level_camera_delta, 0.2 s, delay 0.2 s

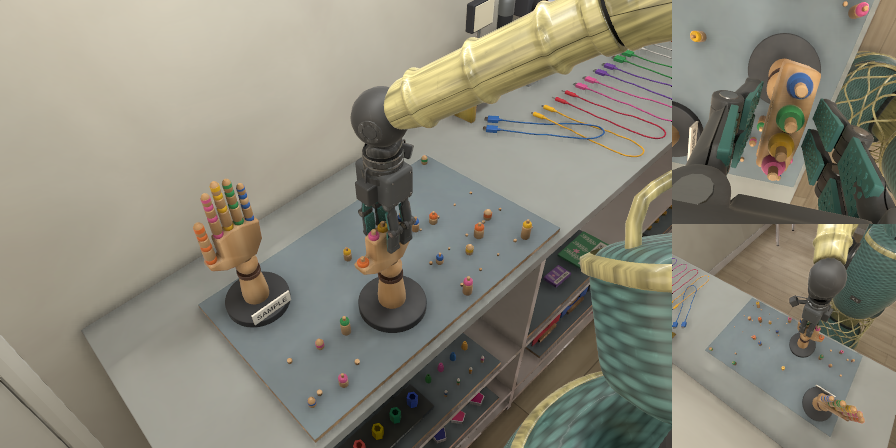R 19 667 674, 0 100 0, 64 0 -77, 48. Camera 892, -7 69 72, 99 11 0

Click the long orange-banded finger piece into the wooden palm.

R550507540500500500500
